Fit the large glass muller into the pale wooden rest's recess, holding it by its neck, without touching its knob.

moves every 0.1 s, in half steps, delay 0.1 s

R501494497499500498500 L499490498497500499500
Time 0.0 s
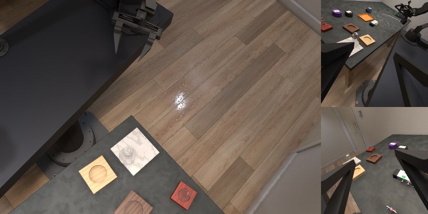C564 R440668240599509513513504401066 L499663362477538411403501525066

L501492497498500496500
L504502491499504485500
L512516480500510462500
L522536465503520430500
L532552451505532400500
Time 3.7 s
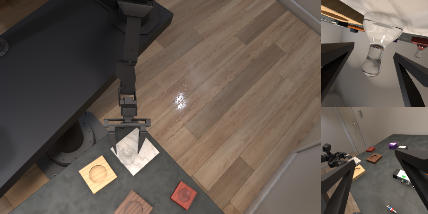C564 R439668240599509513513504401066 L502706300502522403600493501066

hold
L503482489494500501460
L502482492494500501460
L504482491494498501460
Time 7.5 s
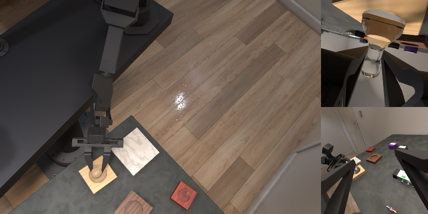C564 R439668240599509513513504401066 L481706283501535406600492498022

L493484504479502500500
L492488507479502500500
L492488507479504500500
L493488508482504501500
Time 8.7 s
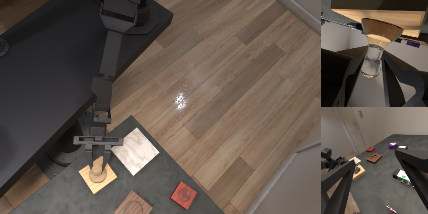C564 R439668240599509513513504401066 L480707285499520402600492497023

hold
hold
hold
L496484500
L496458514495502503500
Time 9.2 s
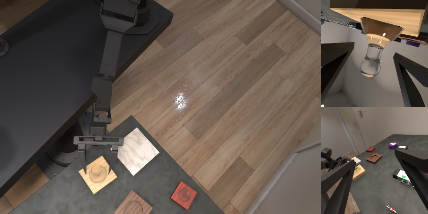C564 R439668240599509513513504401066 L480706285499520402600492498066

L497428531
L497398554497500504500
L497366570504500503500
L500360584516498500500
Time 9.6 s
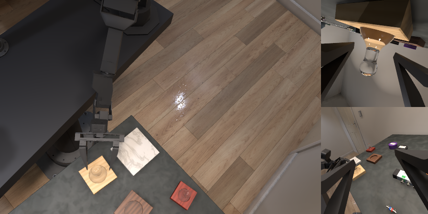C564 R439668240599509513513504401066 L481707289499523403600492497066

L502368592528498501500
L502382583528498501500
L498400567521498505500
L494422544510498506500
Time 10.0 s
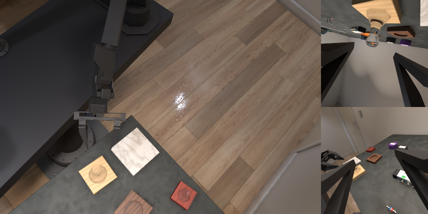C564 R439668240599509513513504401066 L481696301501536407599490497066

L495440525
hold
hold
hold
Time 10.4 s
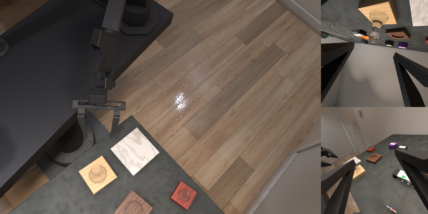C564 R439668240599509513513504401066 L481690308502545411600491498066

hold
hold
L496452500492502502500
hold
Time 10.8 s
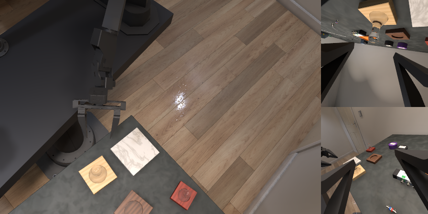C564 R439668240599509513513504401066 L482690308502545411600492498066

hold
hold
hold
hold
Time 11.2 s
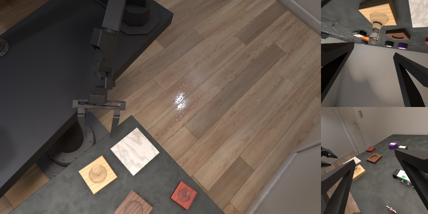C564 R439668240599509513513504401066 L481691308501546411600492497066

done
